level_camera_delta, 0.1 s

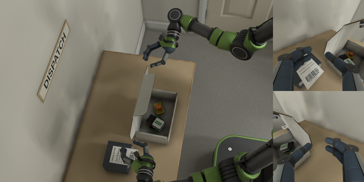R -69 1400 901, -77 37 -52, -56 0 83, 34, tips 0 -26 145, 12 25 147, -12 25 147. L -156 1399 488, -49 37 79, 85 0 53, 34, tips 0 26 146, 12 -25 146, -12 -25 146. Base. Camera 2437, -8 88 47, 100 9 0

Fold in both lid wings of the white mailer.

R497500472500498500492t500504500i500495500m500495500 L502501531500507500501t500500500i500500500m500500500 B500500500
